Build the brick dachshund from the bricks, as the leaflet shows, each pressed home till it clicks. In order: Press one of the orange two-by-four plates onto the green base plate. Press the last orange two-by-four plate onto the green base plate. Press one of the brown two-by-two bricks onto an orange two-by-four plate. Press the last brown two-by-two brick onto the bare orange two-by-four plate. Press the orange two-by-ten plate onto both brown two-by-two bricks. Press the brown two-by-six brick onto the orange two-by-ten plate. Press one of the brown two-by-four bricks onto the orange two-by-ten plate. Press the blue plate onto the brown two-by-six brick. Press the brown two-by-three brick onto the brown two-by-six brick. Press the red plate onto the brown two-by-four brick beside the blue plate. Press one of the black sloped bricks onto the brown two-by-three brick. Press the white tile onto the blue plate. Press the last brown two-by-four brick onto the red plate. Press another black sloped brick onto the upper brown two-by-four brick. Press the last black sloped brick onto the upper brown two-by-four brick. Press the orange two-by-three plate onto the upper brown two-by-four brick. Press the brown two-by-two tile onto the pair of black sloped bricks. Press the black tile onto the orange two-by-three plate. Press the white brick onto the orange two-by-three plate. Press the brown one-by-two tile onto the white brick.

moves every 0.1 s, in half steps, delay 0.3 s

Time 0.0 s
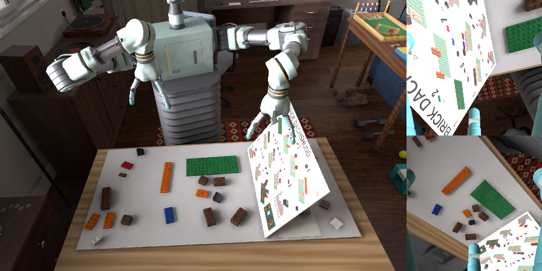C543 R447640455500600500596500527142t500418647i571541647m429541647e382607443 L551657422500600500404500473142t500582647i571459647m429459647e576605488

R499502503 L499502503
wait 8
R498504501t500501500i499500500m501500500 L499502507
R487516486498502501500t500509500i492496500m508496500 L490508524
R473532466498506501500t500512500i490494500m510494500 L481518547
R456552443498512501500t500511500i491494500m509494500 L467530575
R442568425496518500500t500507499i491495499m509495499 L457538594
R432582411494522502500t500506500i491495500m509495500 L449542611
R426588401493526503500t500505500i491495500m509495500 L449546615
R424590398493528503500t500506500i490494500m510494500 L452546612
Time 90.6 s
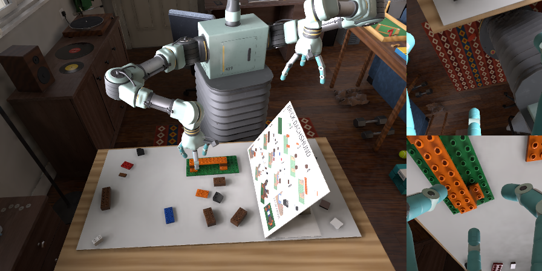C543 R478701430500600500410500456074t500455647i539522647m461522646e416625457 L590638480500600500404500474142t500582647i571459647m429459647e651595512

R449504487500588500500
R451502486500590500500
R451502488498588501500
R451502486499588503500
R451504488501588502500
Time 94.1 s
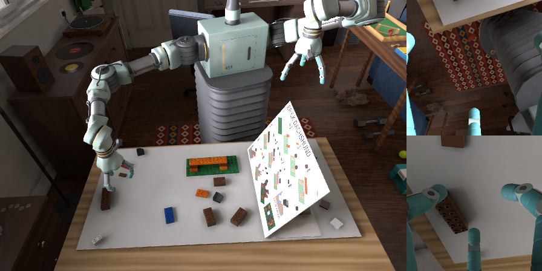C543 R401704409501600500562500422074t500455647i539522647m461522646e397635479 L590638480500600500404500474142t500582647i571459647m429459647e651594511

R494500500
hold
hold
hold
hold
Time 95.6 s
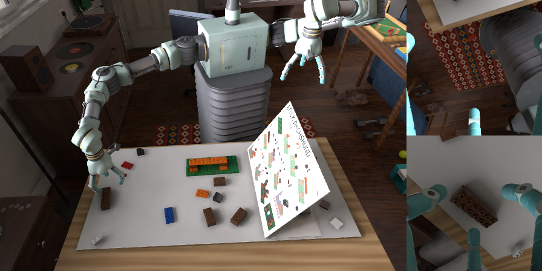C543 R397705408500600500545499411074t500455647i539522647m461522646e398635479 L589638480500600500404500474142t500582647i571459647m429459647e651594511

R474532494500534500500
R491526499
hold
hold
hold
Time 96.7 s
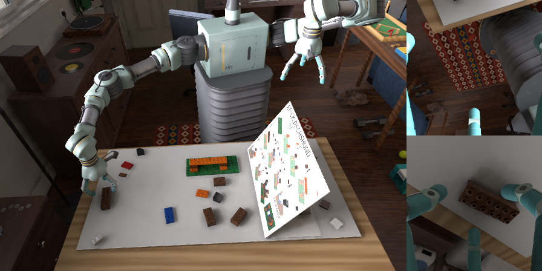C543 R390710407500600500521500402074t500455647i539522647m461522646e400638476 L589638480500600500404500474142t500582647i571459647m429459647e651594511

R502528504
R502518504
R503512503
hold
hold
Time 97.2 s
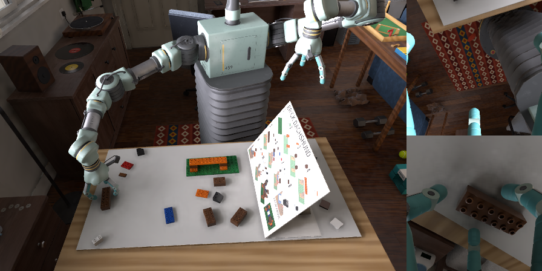C543 R390717407500600500521500402074t500455647i539522647m461522646e401641474 L589638480500600500404500474142t500582647i571459647m429459647e651594511

hold
Ri492496500m510495501
Ri494497503m506497503
Ri494497503m506497503
Ri494496502m506496502
Ri491495500m508495501
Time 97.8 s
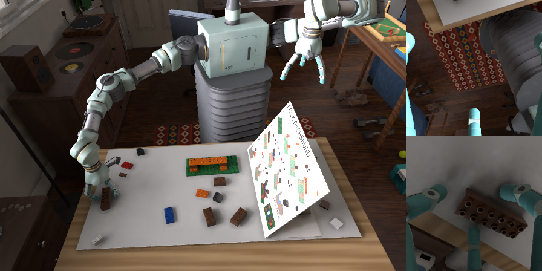C543 R390718406500600500521500402066t500455647i534520648m466519648e401641474 L590638480500600500404500474142t500582647i571459647m429459647e651594511

Ri490494500m509495500
Ri490494499m510494499
Ri489494498m511494498
Ri489494498m511494498
Ri488495497m512495497
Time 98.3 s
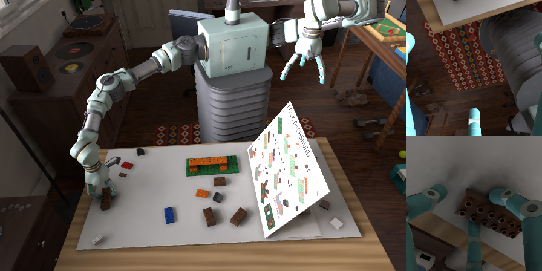C543 R390718406500600500521500402049t500455647i523513650m477513650e401641474 L590638480500600500404500474142t500582647i571459647m429459647e651594511

Ri488497497
Rm511498497
Rm511499497
Ri489499497
R504488505
R509464507500496500500
R532446515500486500500
R570444527500474500500
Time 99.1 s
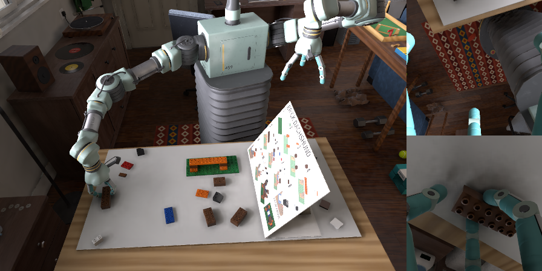C543 R390717407500600500521500402045t500455647i521509650m478509650e401641474 L590638480500600500404500474142t500582647i571459647m429459647e651594511

R607454542500458500500
R633468552500446500500
R645476556500436500500
R651482558499432498500
R651484558499428498500e503490492
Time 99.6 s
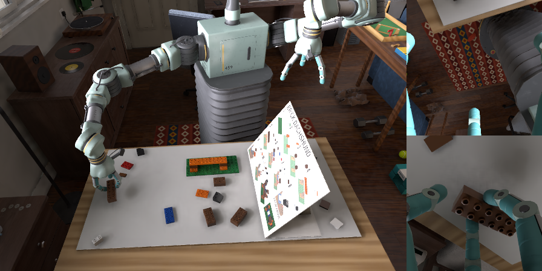C543 R402708411500600500537500407045t500455647i521509650m478509650e396636481 L589638480500600500404500474142t500582647i571459647m429459647e651594512

R651486558501424497500e509490481
R651484558502422499500
R651484558502422499500
R649484559500426500500
R648484557500428500500
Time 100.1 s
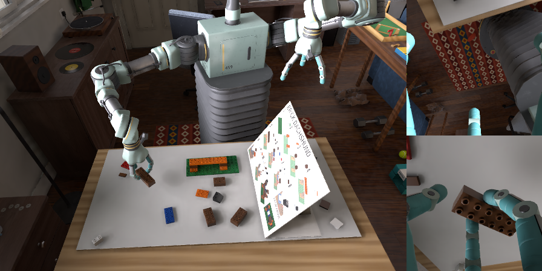C543 R436704422500600499581500441045t500455647i521509650m478509650e397634480 L590638480500600500404500473142t500582647i571459647m429459647e651594511

R640486554500436500500
R630488549502444499500e561494429
R612496544502456499500e558496436
R594502538501466497500e558496443
R571512529499476498500
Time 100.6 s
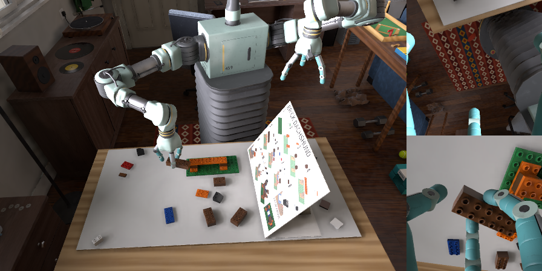C543 R464701432499600499599501483045t500455647i521509650m478509650e406635468 L590638480500600500404500474142t500582647i571459647m429459647e651594511

R543524519
R520524511500494500500
hold
hold
R501504502
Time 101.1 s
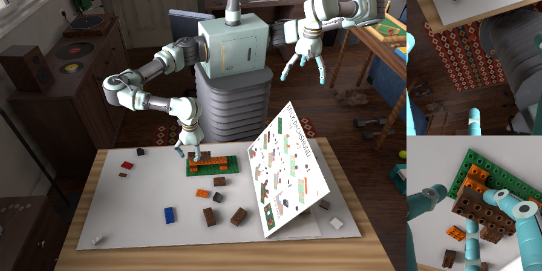C543 R480702438500600499600500504045t500455647i521509650m478509650e414636459 L590638480500600500404500473142t500582647i571459647m429459647e651595512

hold
R501502502
hold
R496506502499498498500
R494512500500496496500
R494514500
R496514500
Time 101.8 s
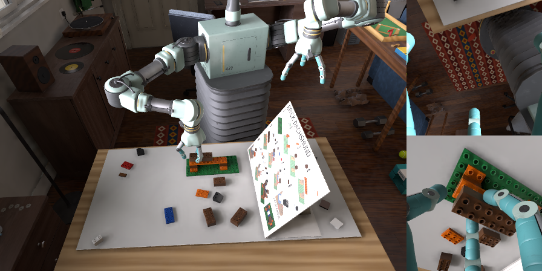C543 R481704438500600500600500504045t500455647i521509650m478509650e414636459 L590638480500600500404500474142t500582647i571459647m429459647e651595512

R500510500
R502510499
hold
R501506502
R500504504
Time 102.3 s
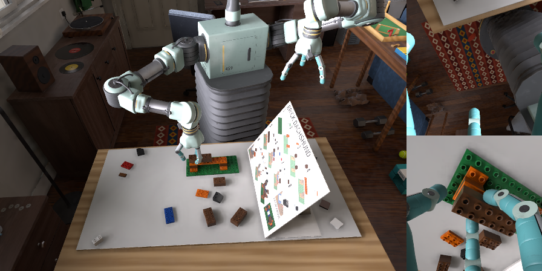C543 R480707437502600500600498506045t500455647i521509650m478509650e413637460 L590638480500600500404500474142t500582647i571459647m429459647e651595512

R498504505
R500508504
R499512503
hold
hold
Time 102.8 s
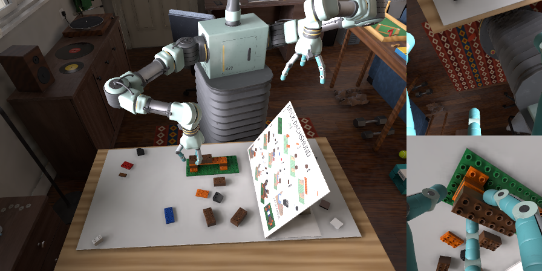C543 R480707437502600500600498506045t500455647i521509650m478509650e413638460 L590638480500600500404500474142t500582647i571459647m429459647e651595512

hold
Ri510506501m490506501
Ri509505500m491505500
R501508502
Ri507505499m493505499
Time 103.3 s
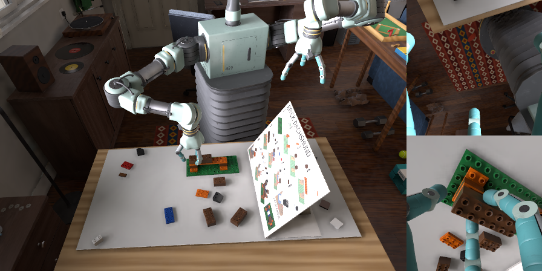C543 R480707437502600500600498506045t500455647i521509650m478509650e413638460 L590638480500600500404500474142t500582647i571459647m429459647e651595512

Ri505505498m494505498
Ri505506498m495506498
Ri504504498m497504498
hold
hold
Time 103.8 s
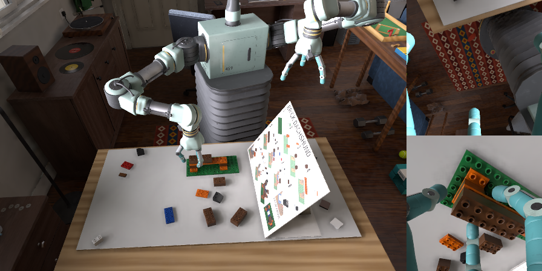C543 R480709438502600500600498506063t500455647i532517649m467517649e413638460 L590638480500600500404500474142t500582647i571459647m429459647e651595512

R501488502t500507493i496498489m504498489
R501476502499500503500t500511489i492496485m508496485
R501466502t500512488i493496488m507496488
R502468504t500510492i492496494m508495494
R502478504501500502500i491495498m509495498
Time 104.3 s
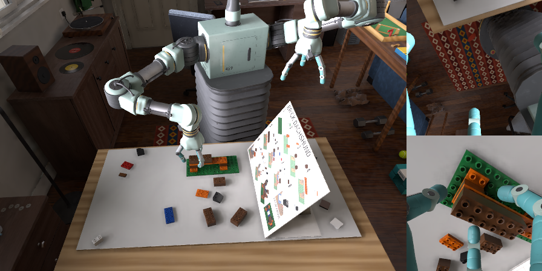C543 R480707437502600500600498506055t500462640i530517638m470517638e413638460 L590638480500600500404500474142t500582647i571459647m429459647e651595512

R499488503i489494500m511494500
Rt500503499i490494500m510494500
Rt500506500i494497500m504498500
Rt500509500i495497500m505497500
R503502503500502500500t500511500
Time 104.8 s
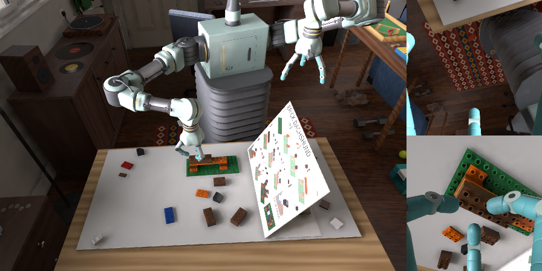C543 R480702438500600500600500506030t500472633i518510633m482510633e413635460 L590638480500600500404500474142t500582647i571459647m429459647e651595512

R514508503500514500500t500500499i497498498m504498498
R526514504500528500500t500504496i490494493m510494493
R535518505500540500500t500502500i499500500m501500500
R535520507500542500500t500505498i495498497m504498497
R526518506498530501500t500501502i504503503m496502503
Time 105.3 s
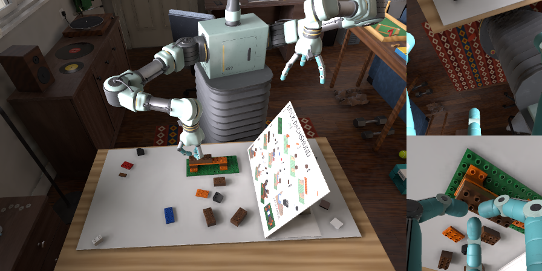C543 R481703438500600500600500500010t500482631i509505631m491505630e415636458 L590638480500600500404500474142t500582647i571459647m429459647e651595512

R515516505498516501500t500501500i500500501m500500501
R504516505t500504498i496497497m505497497
R501520502t500501501i502501501m498501501
R499522503t500500502
R501524502i504503503m496503503
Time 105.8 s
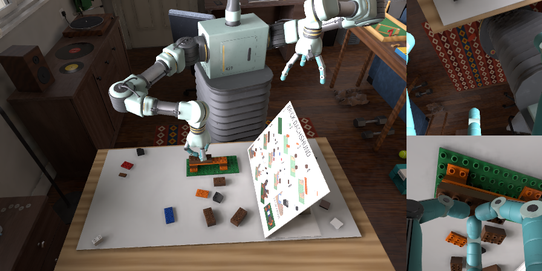C543 R486707438500600500598500480005t500487631i508505630m492504630e419640455 L590638480500600500404500474142t500582647i571459647m429459647e651595512

R501530502t500498503i504503503m496503503
R501536502502500499500t500498504i505503504m495503504
R501542502i506504505m494504505
R499544503t500497504i502501503m498502503
R499544503t500499502i499500501m501500501
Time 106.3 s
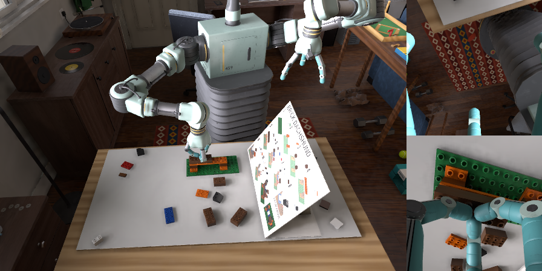C543 R486708438500600499598500480004t500489629i508505629m492504629e419641456 L590638481500600500404500474142t500582647i571459647m429459647e651595511

Rt500501502i496499500m504499500
Rt500502502i495498500m505498500
R497536503t500503501i494498499m506498499
R495512504t500502502
R495488504i496499500m505499500
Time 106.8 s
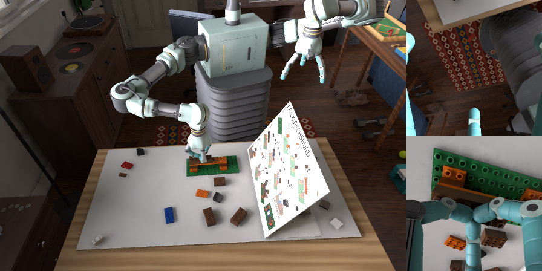C543 R487709438501600499598499480001t500490627i507503627m492503627e419642456 L590638481500600500404500474142t500582647i571459647m429459647e651595511

R497472503t500501502
R499458503t500501501i497499500m503499499e501468497
R503450497t500496504i505504505m495504504
R505452491i505504504
R504468490
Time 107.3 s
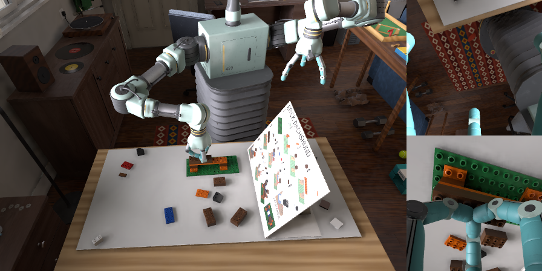C543 R486707438500600500598500480000t500491629i506503628m494503629e419640455 L590638480500600500404500473142t500582647i571459647m429459647e651595512

hold
hold
hold
hold
hold
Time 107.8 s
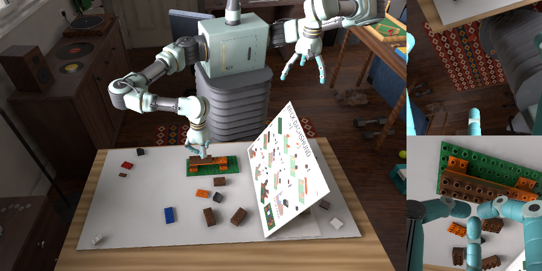C543 R487699436500600500598500480010t500487633i511506632m489506632e419636455 L590638480500600500404500474142t500582647i571459647m429459647e651594511

hold
hold
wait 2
R503492481500484500500t500492500i507504500m493504500
R506484458500468500500t500483500i515508500m486508500
R511486428500444500500t500481503i520512507m480512507
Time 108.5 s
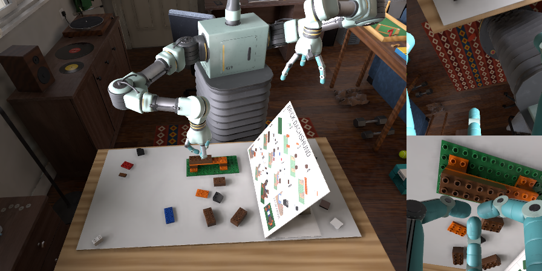C543 R487699436500600500598500480011t500487633i511507632m489507633e419636455 L590638480500600500404500474142t500582647i571459647m429459647e651594511

R515496411500430500500t500481510i520512513m480512513
R515506407500418500500t500487511
R516512409498414501500
R513512414498412501500
R513514418497414499500t500498501
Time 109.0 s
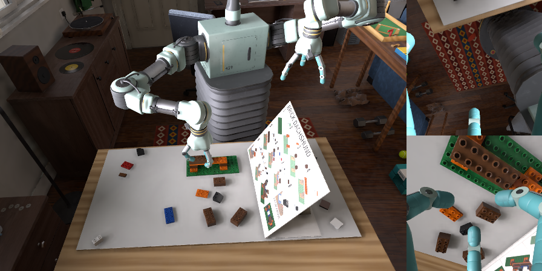C543 R489698422500600501599499517065t500461642i536521644m464521644e425632451 L590638480500600500404500474142t500582647i571459647m429459647e651594511

R511512419497414499500t500499500
R512512421499414498500t500498500
R512512421498412501500t500499500
R512512421500412500500
R514514420498412501500
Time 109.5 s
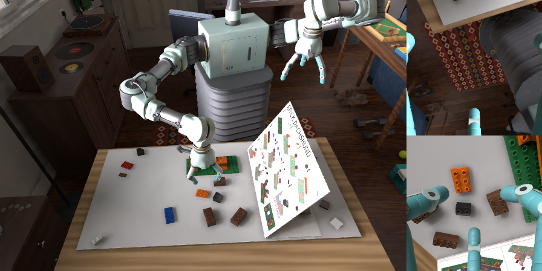C543 R491700402501600501566499575070t500457645i537522645m463522645e434631445 L590638480500600500404500474142t500582647i571459647m429459647e651594511

R514514416497412499500
R515516411497414499500
R514520409499416498500
R512524417500426500500
R510530426498438501500
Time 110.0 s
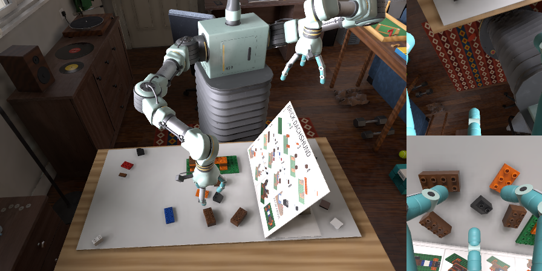C543 R494703384501600500509499600070t500457645i537522645m463522645e448631440 L590638480500600500404500474142t500582647i571459647m429459647e651594512

R508532451498458501500
R502534475
R500524494498490501500
hold
hold
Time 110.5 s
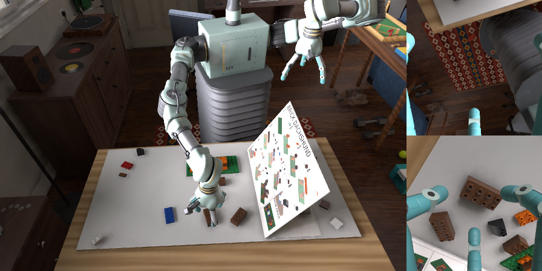C543 R496709372500600501475499597070t500457645i537522645m463522645e468637436 L590638480500600500404500474142t500582647i571459647m429459647e651594512

R500502504
hold
hold
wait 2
R499500507
hold
